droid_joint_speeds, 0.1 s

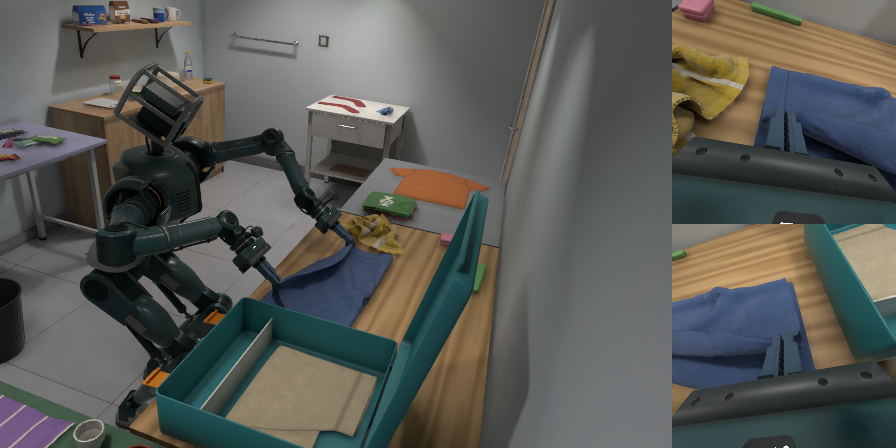R joints 124 71 -123 132 -134 71 85, 486 -321 888, 74 -20 -64, -27 -96 -1, 3. L joints 107 20 -122 86 -139 37 88, 670 48 850, 81 -23 -53, -27 -96 0, 3. Torso joints 229. Base. Camera 694 -1450 1646, -4 89 -45, 99 9 9

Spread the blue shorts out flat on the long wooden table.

[-0.18, 0.06, -0.12, 0.20, -0.37, 0.02, 0.25, 0.95, -0.10, 0.03, -0.03, 0.11, -0.51, 0.06, 0.40, 1.00, 0.006, 0.000, 0.000, 0.00]
